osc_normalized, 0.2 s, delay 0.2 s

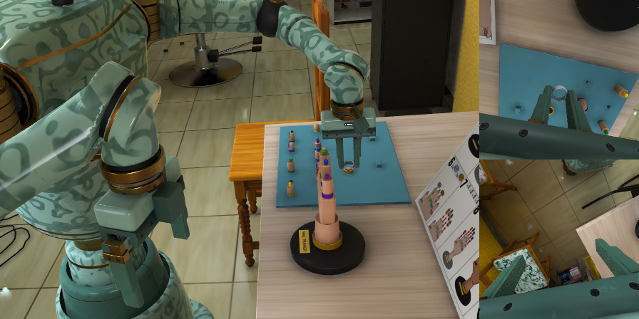R 440 -363 1044, 0 0 -100, 0 100 0, 110. L 562 220 840, 2 -1 -100, -96 -27 -2, 23. Base. Camera 741 -744 1463, -36 77 -52, 93 36 -11

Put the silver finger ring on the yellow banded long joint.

[0.000, 0.000, 0.000, 0.000, 0.000, 0.000, -1.00, -0.018, -0.160, 0.229, 0.001, 0.006, 0.013, 0.97, 0.000, 0.000, 0.000]
